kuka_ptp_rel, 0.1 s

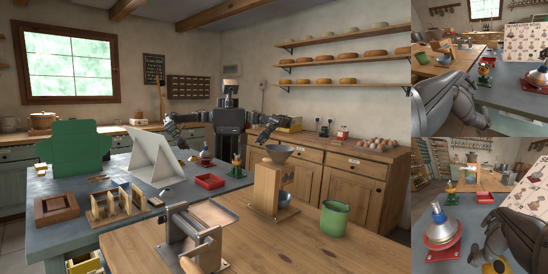R joints 89 59 -91 75 124 -49 3, 615 -277 108, -12 58 -81, 98 20 0, 25, tips 13 14 91, 13 65 92, 5 37 62, -8 34 54, -18 34 49. L joints 88 48 -79 82 106 -52 26, 620 146 163, -15 -57 -81, -97 26 0, 25, tips 13 -13 90, 14 -66 91, 5 -37 62, -8 -34 55, -18 -33 50. Torso joints 597. Base. Camera 2095 -114 491, -98 -4 -20, -4 100 2

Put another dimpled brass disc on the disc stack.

R: PTP_REL {A1 -2.27, A2 -0.46, A3 1.31, A4 -3.93, A5 1.81, A6 -1.39, A7 -4.29}
R: GRIP(24.6)
R: SET_ring({ring_x 0.0, ring_y -0.7, ring_z 0.9})
